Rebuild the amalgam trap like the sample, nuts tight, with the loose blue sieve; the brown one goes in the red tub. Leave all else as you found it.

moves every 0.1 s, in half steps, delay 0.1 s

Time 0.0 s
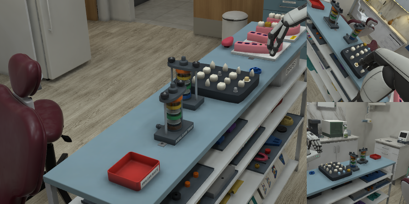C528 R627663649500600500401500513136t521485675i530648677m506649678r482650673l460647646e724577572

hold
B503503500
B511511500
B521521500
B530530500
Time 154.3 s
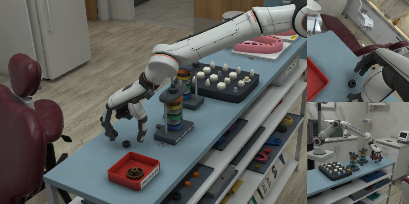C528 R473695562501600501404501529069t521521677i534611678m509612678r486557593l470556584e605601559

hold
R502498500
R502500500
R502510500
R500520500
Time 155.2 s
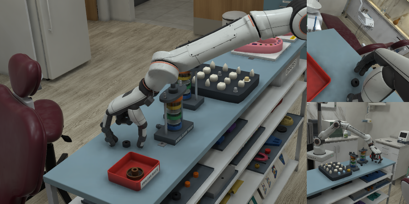C528 R473699562500600501404500529068t521521677i534611678m509612678r486557593l470556584e604602559

Ri500501500
hold
Rt500503500i500498500m500497500
Rt500508500i500491500m500492500
Rt500512500i500488500m500488500
R502502500t500512500i500488500m500488500
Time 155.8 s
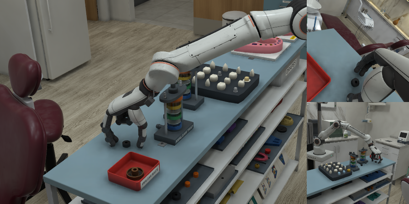C528 R473699562500600500404500529060t521525677i534606678m509606678r486557593l470556584e604602559

Rt500511500i500488500m500488500
Rt500511500i500488500m500488500
Rt500511500i500488500m500488500
Rt500513499i500489500m500489500
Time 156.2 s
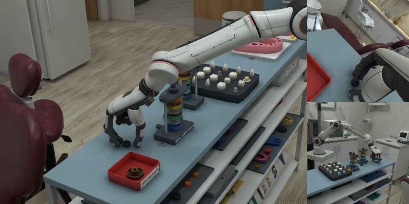C528 R473699562501600500404501529033t521536677i534591678m509591678r486557593l470556584e604603559

Rt500513499i500495500m500495500
Rt500502499m500499500
Rt501504499i499498499m500498499r500500499l500500499
Rt501507497i499496498m500495497r500500496l500500496
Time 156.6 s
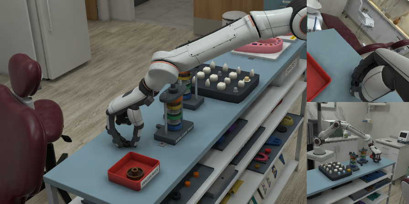C528 R473699562501600500404501530020t521544677i534584678m509585678r486557593l470556584e604603559

R504500503t501510497i499495498l501501496
R504482503i499496499r500500496l501501496
R502456500t501510498i499495499m499496499r500500496l501501496
R502426500r500501496
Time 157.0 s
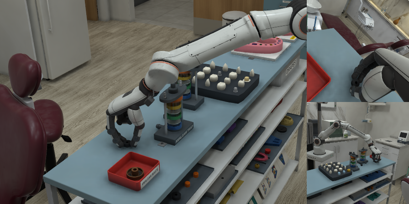C528 R473697562501600500404500530018t521544676i534584678m509583677r486557589l470557580e605601559

R502410500t500509498r500501496l501501497
R502402500r500501496l500501497
R506402501
R522408504r500501496l500501497
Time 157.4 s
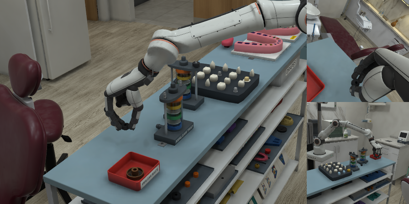C528 R473680562500600501405500530017t522545676i534583678m508583678r486558584l470558576e608598559

R541416510500496500500
R563428513498494500500
R578442516498494498500r499502498l500501499
R584448517500494498500
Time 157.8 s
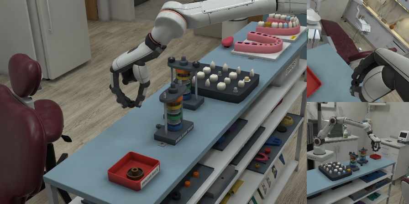C528 R483661564500600500404500527017t522545676i534583678m508583678r486559581l469559573e622587561

R582452517500494498500
R583458515500494498500
R579468514498494498500
R551496510
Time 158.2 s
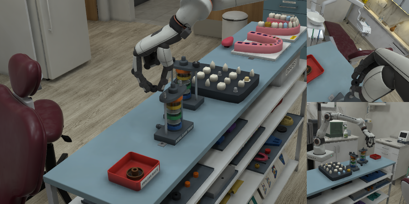C528 R501651567499600501403499522017t522545676i534583678m508583678r486560580l469560572e640578562

R519522506
R504526503
Rt499508498r500501499
hold
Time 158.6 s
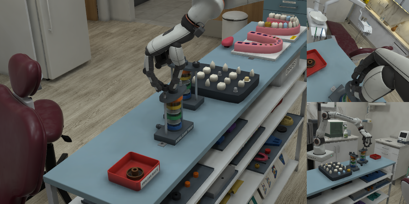C528 R505654568500600500402500522017t522545676i534583678m508583678r486560580l469560572e641578562

hold
R502502498
R500506498
R500512498
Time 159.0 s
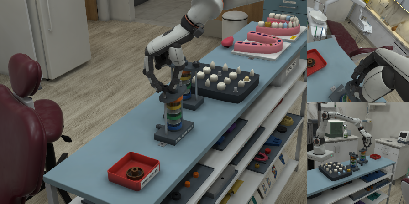C528 R505654568500600500402500522017t521545676i534583678m508583678r486561579l469560572e641578562

R502516500
R502516500
R504512501
R504506501
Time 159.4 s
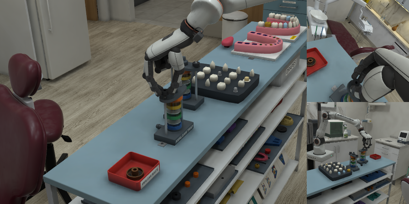C528 R505658568501600500402501522017t521545676i534583678m508583678r486561579l469560572e640578562

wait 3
Rt499504499i499497499m500497499
R504496501t500499500i500499500m500499500
Ri500501500m500501500
Rt500498500i500502500m500502500
R502498498t500498500i500502500m500502500
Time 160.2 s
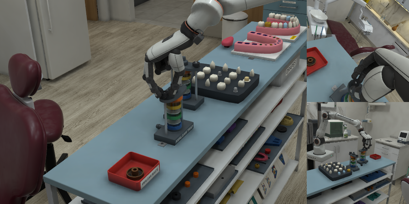C528 R505658568500600500402500522020t521543676i534585678m508585678r486561579l469560572e640578562

R502496500t500497500i500503500m500503500
R502478500t500492500i500511499m500511499r500498505l501497503
R503456505500498500500t501491500i500512499m500514499l500498504
R504444523500494500500t501495500i500509500m500510500r500498510l501497508
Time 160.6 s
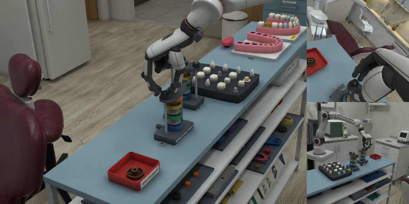C528 R505654568500600500402500521037t521536676i534595677m508595677r486559583l469557575e641578562

R505448546500490500500m501503500r500498507l501499504
R506478571500486500500r500500505l502497505
R507514587500484500500r500500503l501499504
R507530597500482500500r500500503l501499503
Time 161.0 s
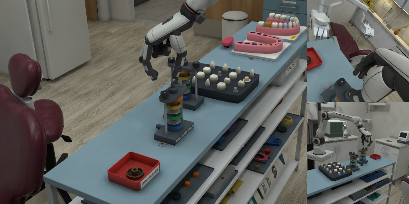C528 R506648579501600501401501513042t521535676i534598678m509598678r486558590l470555581e641578564

R509532596498482500500r500500503l500500502
R510536592500482502500r500499502l500501502
R508546581500484502500
R506566552500490500500
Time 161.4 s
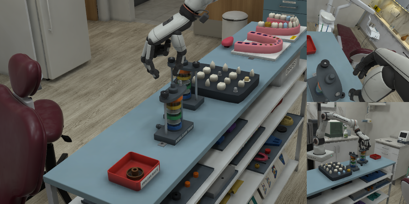C528 R507656599500600500400500499042t521535676i534598678m509598677r486557593l470555584e637580571

R505586527
R505596507502498500500
R504596501
R502592498
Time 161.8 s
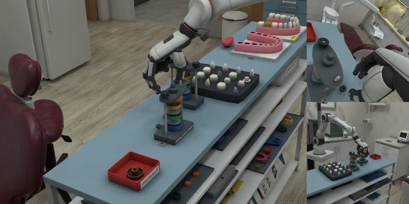C528 R507678605501600500400501495042t521535676i534598678m509598677r486557594l470556585e631584576

R502584498
R502566498
R502544498
R502524498
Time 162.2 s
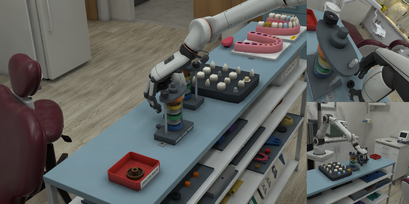C528 R507692605501600500400501495042t521535676i534598678m509598677r486557594l470556585e628586577

hold
hold
hold
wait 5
R500508498
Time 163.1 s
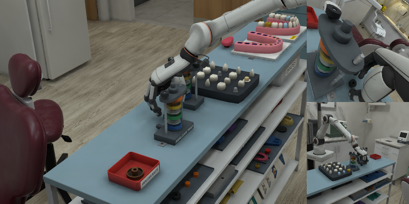C528 R507695605501600500400501495042t521535676i534598678m509598677r486557594l470556585e627586578

R498520498
R500524500
R502518500
hold
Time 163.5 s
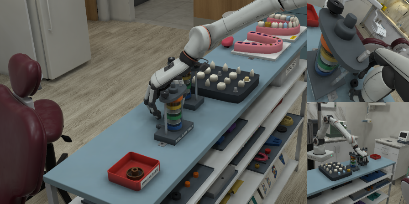C528 R507698604501600500400501495042t521535676i534598678m509598677r486557594l470556585e625587578

R502500500
hold
hold
Rt500505500i500494500m500495500
Rt500510500i500489500m500490500
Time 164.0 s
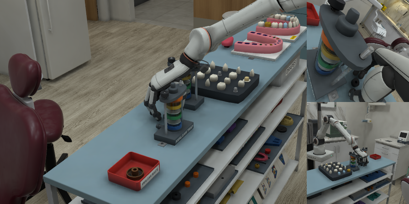C528 R507699605501600500400501495040t521536676i534597678m509597677r486557594l470556585e625588578

Rt500511500i500488500m500489500
Rt500510500i499488500m500489500
Rt500508500i499494500m500495500
Rt500499500i499499500m499500500
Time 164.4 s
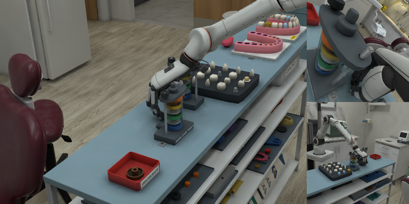C528 R507699605500600500400500495019t521545677i534585679m509586678r486557594l470556585e625588578

Rt501503499i499499499m499500499r500500499l500500499
Rt501507497i499497498m500497498r500500496l501500496
Rt501509497i500496498m500496498
Rr500500496l501501496
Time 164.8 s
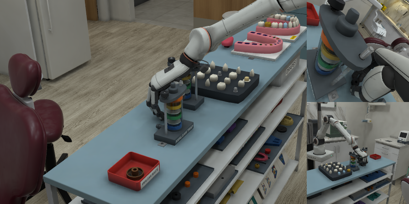C528 R507699605501600500400501495019t521546676i533585678m509587677r486557591l470556582e625588578

R502488498t501508498i499494499m500495499r500500496l501501496
R502468498i499494499r500500496
R502440500r500501496l500501497
R502418500r500501496l500501497
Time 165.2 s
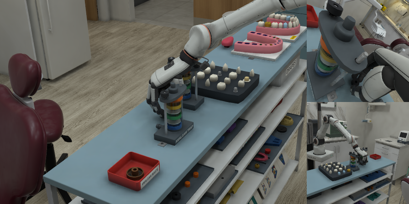C528 R507693604501600500400501495017t521546676i534584678m509586678r486557586l470557577e627586577

R502404500
R502402498500502500500t501509498r499501496l500501497
R505402493500504500500
R513404484498506500500
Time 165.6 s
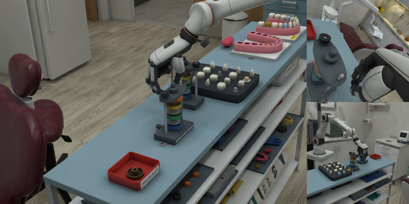C528 R507672604500600500400500497017t521546676i534584678m509586678r486558581l469559574e634582574

R522410472500512498500r500502498l500501498
R531416459500520498500
R539430447500524500500
R544446442500526500500r499502499
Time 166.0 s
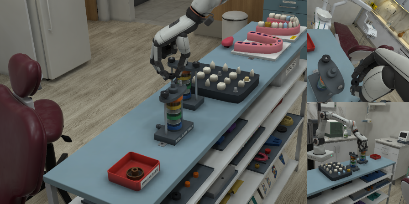C528 R513654596500600500401500511017t521546676i534584678m509586678r486560579l469560572e645577568

R538474451500522498500
R522508472500512498500
R508524489
R502516498
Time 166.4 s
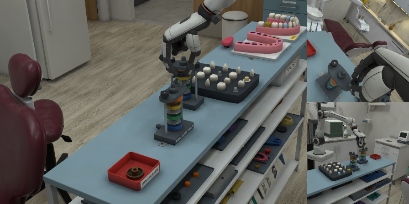C528 R519653589500600500402500521017t521546676i534584678m509586678r485561579l469560572e652575565

hold
hold
hold
R502504500
R502510502
